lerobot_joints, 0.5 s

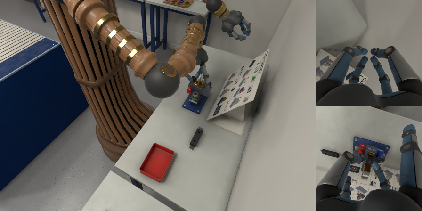R joints 21 68 -102 116 59 -95 43, 502 44 158, 13 -9 -99, 58 81 0, 19, tips 0 -19 178, 124 0 174, 4 19 179, -116 0 177. L joints 84 75 -115 127 9 -67 -27, 674 459 238, 75 27 -60, -11 95 29, 19, tips 0 19 179, 20 0 179, 0 -19 179, -19 0 179. Torso joints 505. Base. Camera 654 -721 845, -27 57 -78, 90 43 0
{"right_j1.pos": 20.6, "right_j2.pos": 68.3, "right_j3.pos": -101.8, "right_j4.pos": 116.2, "right_j5.pos": 58.7, "right_j6.pos": -95.4, "right_j7.pos": 43.2, "right_grip.pos": 10, "right_thumb_x.pos": 0.0, "right_thumb_y.pos": -19.4, "right_thumb_z.pos": 178.3, "right_index_x.pos": 123.8, "right_index_y.pos": 0.3, "right_index_z.pos": 174.4, "right_middle_x.pos": 4.0, "right_middle_y.pos": 19.0, "right_middle_z.pos": 178.6, "right_ring_x.pos": -116.0, "right_ring_y.pos": -0.1, "right_ring_z.pos": 177.0, "left_j1.pos": 83.7, "left_j2.pos": 74.7, "left_j3.pos": -114.7, "left_j4.pos": 126.9, "left_j5.pos": 8.9, "left_j6.pos": -67.3, "left_j7.pos": -26.9, "left_grip.pos": 10, "left_thumb_x.pos": 0.0, "left_thumb_y.pos": 19.5, "left_thumb_z.pos": 179.0, "left_index_x.pos": 20.1, "left_index_y.pos": -0.2, "left_index_z.pos": 179.2, "left_middle_x.pos": 0.0, "left_middle_y.pos": -19.4, "left_middle_z.pos": 179.0, "left_ring_x.pos": -19.3, "left_ring_y.pos": -0.2, "left_ring_z.pos": 179.3, "t1.pos": 505.5, "forward.pos": 0.0, "left.pos": 0.0, "turn_left.pos": 0.0}

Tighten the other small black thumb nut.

{"right_j1.pos": 20.6, "right_j2.pos": 69.1, "right_j3.pos": -100.9, "right_j4.pos": 117.1, "right_j5.pos": 59.8, "right_j6.pos": -96.1, "right_j7.pos": 41.6, "right_grip.pos": 13, "right_thumb_x.pos": 0.0, "right_thumb_y.pos": -22.5, "right_thumb_z.pos": 177.5, "right_index_x.pos": 125.0, "right_index_y.pos": 0.3, "right_index_z.pos": 174.2, "right_middle_x.pos": 2.6, "right_middle_y.pos": 22.8, "right_middle_z.pos": 177.8, "right_ring_x.pos": -119.9, "right_ring_y.pos": -0.1, "right_ring_z.pos": 175.0, "left_j1.pos": 83.7, "left_j2.pos": 74.7, "left_j3.pos": -114.7, "left_j4.pos": 126.9, "left_j5.pos": 8.9, "left_j6.pos": -67.3, "left_j7.pos": -26.9, "left_grip.pos": 10, "left_thumb_x.pos": 0.0, "left_thumb_y.pos": 20.3, "left_thumb_z.pos": 178.8, "left_index_x.pos": 19.9, "left_index_y.pos": 0.7, "left_index_z.pos": 179.2, "left_middle_x.pos": 0.1, "left_middle_y.pos": -19.8, "left_middle_z.pos": 179.2, "left_ring_x.pos": -19.4, "left_ring_y.pos": -0.2, "left_ring_z.pos": 179.2, "t1.pos": 505.6, "forward.pos": -0.1, "left.pos": 0.0, "turn_left.pos": 0.0}
